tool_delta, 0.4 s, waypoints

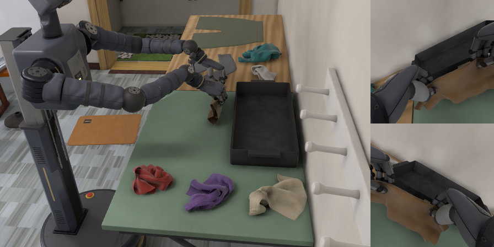R 93 906 1541, 16 96 23, 99 -14 -8, 0, tips 15 50 120, 20 60 126, 3 56 125, -12 52 122, -28 55 109. L 104 906 1687, 12 96 -25, -99 15 8, 0, tips 17 -44 123, 24 -58 126, 3 -58 125, -12 -52 120, -27 -53 109. Base. Camera 1019, -3 55 83, 100 6 0

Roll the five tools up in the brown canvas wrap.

R522523508497501498501t505525485i500478491m501490495r500500500l500500500 L478478496503500499500t504468482i495523489m501509496r500500500l500500500 B500500500
